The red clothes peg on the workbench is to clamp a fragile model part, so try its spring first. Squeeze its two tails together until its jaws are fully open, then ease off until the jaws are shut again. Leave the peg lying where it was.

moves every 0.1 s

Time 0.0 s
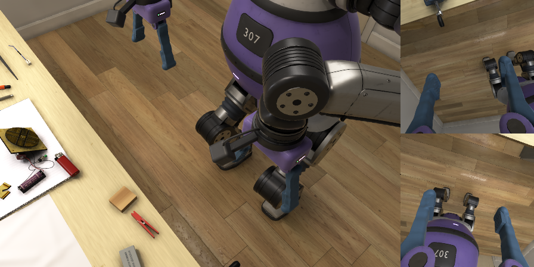C552 R480618394500600500438500578100e447573466 L530621318500600500438500578100e609578317

L500500500500500500460
L497501500500497500460
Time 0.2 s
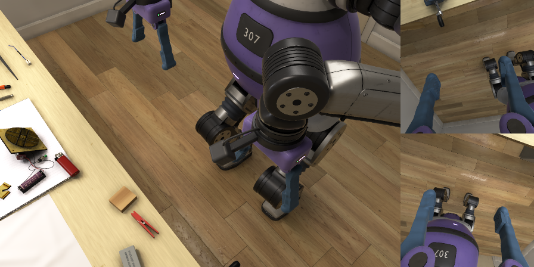C552 R480618394500600500438500578100e447573466 L530621318500600500437500578097e609578317

L493502500500492500460
L487505499500488500460
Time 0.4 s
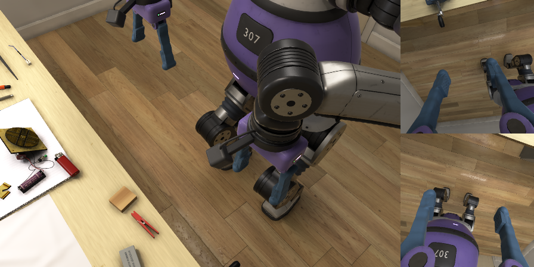C552 R480618394500600500438500578100e447573466 L528622318500600500431500573060e607578317

L482507499500484500461
L478508500500482500500
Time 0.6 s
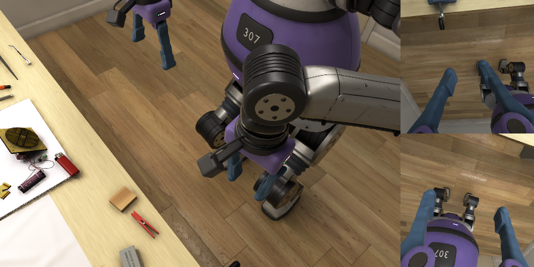C552 R480618394500600500438500578100e447573466 L523623318500600500422500563027e604578316

L476509500500482500500
L476510499500482500500
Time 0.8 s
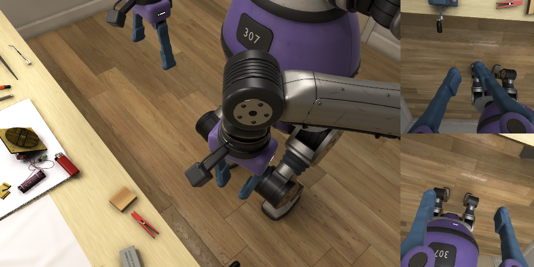C552 R480618394500600500438500578100e447573466 L519625318500600500416500554024e598578316

L476511499500481501500
L476511499499481501500
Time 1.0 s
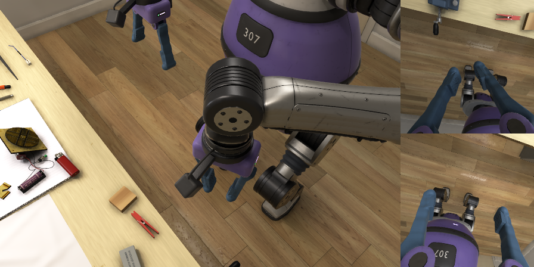C552 R480618394500600500438500578100e447573466 L512628317500600501407500538024e593579317

L477512499499482500500
L477512499500482500500
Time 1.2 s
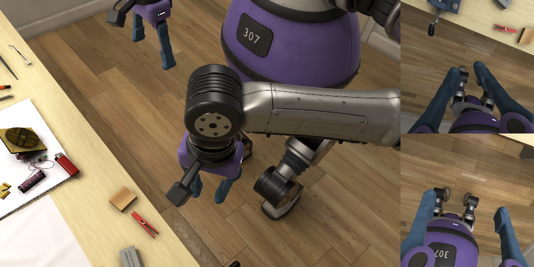C552 R480618394500600500438500578100e447573466 L507631317501600500403501525024e588579317

L477512500500482501500
L478514500500482501500
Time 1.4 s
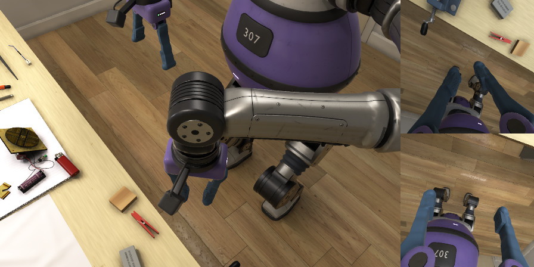C552 R480618394500600500438500578100e447573466 L502634317500600500401500511024e583580318

L478515499500482500500e478502506
L479515499499482500500
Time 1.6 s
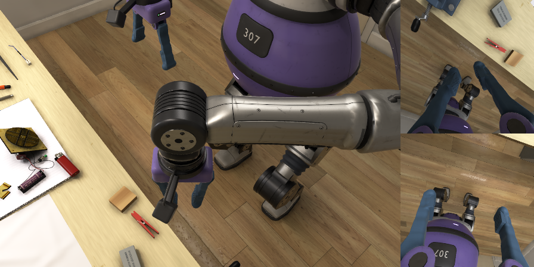C552 R480618394500600500438500578100e447573466 L497637317501600500400501496024e578581320

L480515500499482501500
L481517500500482501500
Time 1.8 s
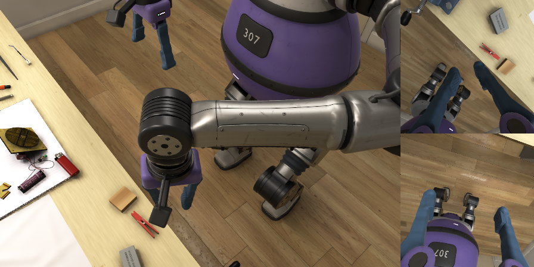C552 R480618394500600500438500578100e447573466 L494640317500600500401500486024e574582321

L482519499500482500500
L483520499500482500500
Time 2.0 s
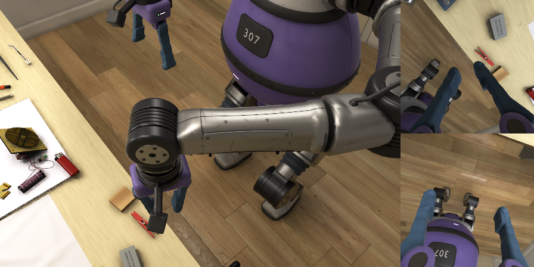C552 R480618394500600500438500578100e447573466 L489645317501600500405501468024e569584323

L485522500500482501500
L488523499499482501500
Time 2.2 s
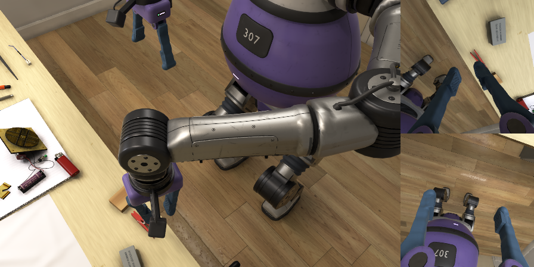C552 R480618394500600500438500578100e447573466 L485650317500600501411500455024e565587324

L490524500499482500500
L493522500500481500500
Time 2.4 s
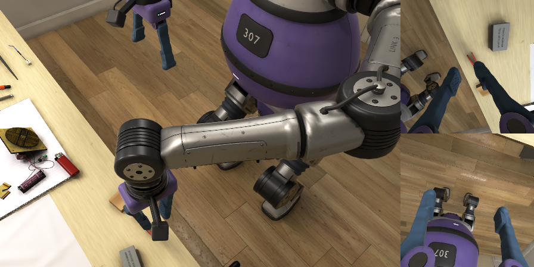C552 R480618394500600500438500578100e447573466 L483655317501600500418501443024e563589326

L496519500500482501500
L498513500500485501500
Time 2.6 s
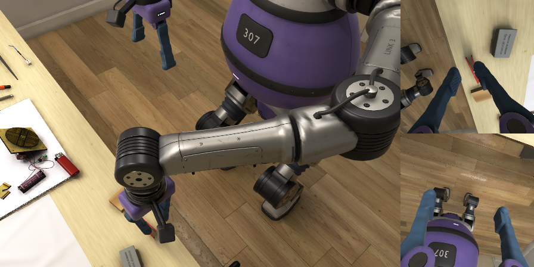C552 R480618394500600500438500578100e447573466 L483659317500600500426500432024e562592327

L499508500500489500500
L500504500500493500500
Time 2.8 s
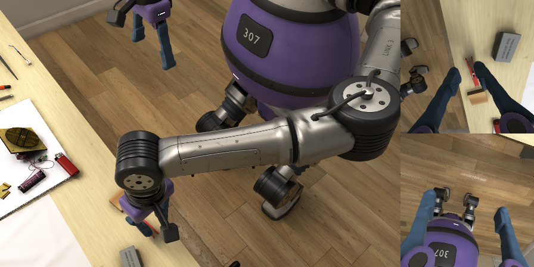C552 R480618394500600500438500578100e447573466 L483661317500600500432500427024e561593327

hold
hold
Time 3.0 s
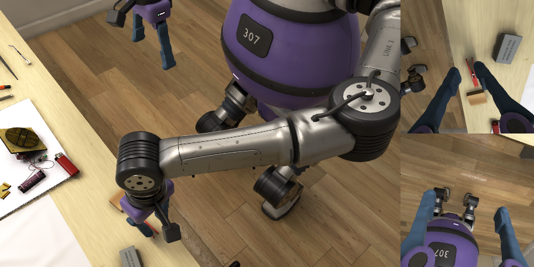C552 R480618394500600500438500578100e447573466 L483661317500600500433500426024e561593327

L500500500
hold
L501503497
